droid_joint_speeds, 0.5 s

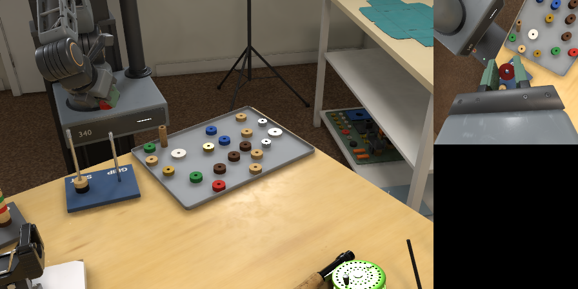R joints 10 15 110 20 91 25, 375 8 224, -48 43 -76, 66 75 0, 29. Torso joints 412. Base. Camera 1396 -92 729, -79 28 -55, 36 93 -4

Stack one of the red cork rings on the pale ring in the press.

[0.34, 0.30, -0.40, -0.18, 0.16, -0.21, 0.76, 0.000, 0.000, 0.000, 0.000]
